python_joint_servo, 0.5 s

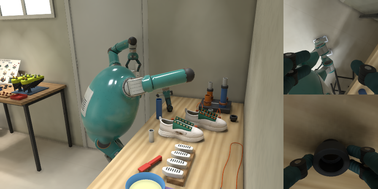R joints 119 41 -93 117 81 -79 36, 417 -22 33, 19 -8 -98, 39 92 0, 44, tips 0 -31 146, 12 30 147, -12 30 147. L joints 105 108 -28 139 -37 107 50, 233 276 292, -1 -1 -100, 92 -38 -1, 57, tips 0 37 145, 12 -37 146, -12 -36 146. Torso joints 402. Base. Camera -364 -1479 710, 33 88 -32, 93 -36 -3
right.servo_j([2.074, 0.711, -1.616, 2.043, 1.422, -1.371, 0.630])
right.gripper.move(0.044)
right.move_thumb(0.000, -0.031, 0.146)
right.move_index(0.012, 0.030, 0.147)
right.move_middle(-0.012, 0.030, 0.147)
left.servo_j([1.841, 1.878, -0.483, 2.425, -0.641, 1.872, 0.872])
left.gripper.move(0.057)
left.move_thumb(0.000, 0.037, 0.145)
left.move_index(0.012, -0.037, 0.146)
left.move_middle(-0.012, -0.036, 0.146)
torso.move(0.402)
base.move(0.000, 0.000, 0.000)

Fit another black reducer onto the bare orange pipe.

right.servo_j([2.118, 0.736, -1.612, 2.039, 1.472, -1.369, 0.599])
right.gripper.move(0.027)
right.move_thumb(0.000, -0.017, 0.143)
right.move_index(0.012, 0.020, 0.145)
right.move_middle(-0.012, 0.020, 0.144)
left.servo_j([2.078, 1.272, -0.700, 2.428, -0.783, 1.774, 1.421])
left.gripper.move(0.058)
left.move_thumb(0.000, 0.038, 0.145)
left.move_middle(-0.012, -0.037, 0.147)
